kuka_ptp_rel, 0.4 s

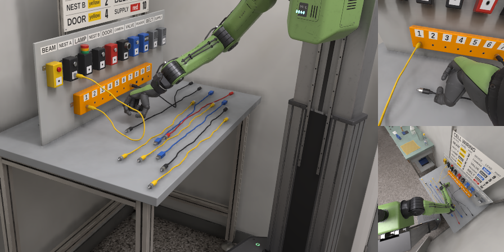R joints -19 43 96 -54 111, 401 -483 36, 42 10 -90, 19 -98 -2, 11, tips 17 28 107, 18 66 108, 6 43 74, -10 40 66. Torso joints 854. Base. Camera 1352 712 676, -66 -63 -40, -71 70 6

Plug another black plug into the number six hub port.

PTP_REL {A1 0.24, A2 -1.76, A3 -3.15, A4 8.74, A5 -3.79}
